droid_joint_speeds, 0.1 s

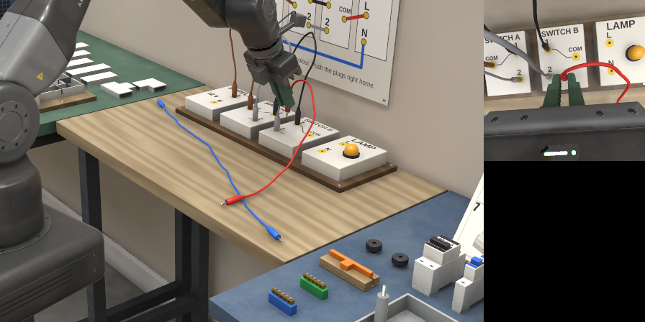R joints -2 49 79 -12 26 23, 711 -65 922, 44 -8 -90, -20 -98 -1, 10. Torso joints 474. Base. Camera -528 -939 1473, 71 57 -41, 63 -77 3

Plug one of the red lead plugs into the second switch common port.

[0.16, 0.26, -0.35, 0.50, -0.03, -0.72, 1.00, 0.000, 0.000, 0.000, 0.00]
